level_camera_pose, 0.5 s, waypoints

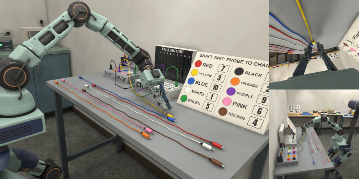R 150 357 828, 40 64 -66, 85 0 53, 24. Base. Camera 402, 1 33 95, 100 -3 0
R537589457540564434585500553024 B500500500

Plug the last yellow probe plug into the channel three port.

R540594454541564434585500553023
